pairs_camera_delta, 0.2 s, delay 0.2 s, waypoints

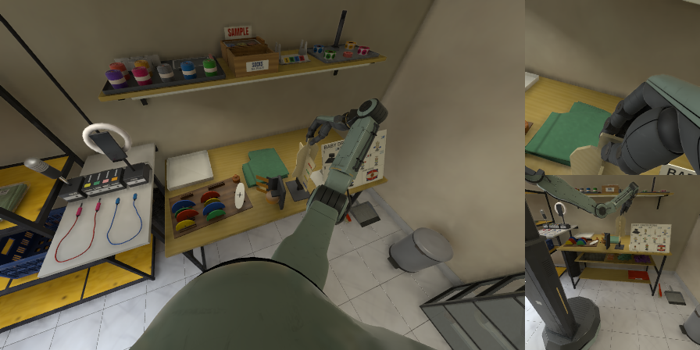R 221 -154 791, -40 63 66, -23 -77 60, 0, tips 18 49 148, 30 66 149, 8 67 149, -14 52 67. Base. Head -10 49. Camera 1679, 0 -65 -76

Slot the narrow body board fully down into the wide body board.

position x=-1 y=+9 z=+13 rotation rx=-0.5 ry=+0.2 rz=-0.2 grip=+1 thumb thumb_x=+1 thumb_y=+29 thumb_z=-14 index index_x=-3 index_y=-17 index_z=-8 middle middle_x=-1 middle_y=-13 middle_z=-6 ring ring_x=+0 ring_y=+0 ring_z=+0 | base forward=+0 left=+0 turn_left=+0.0
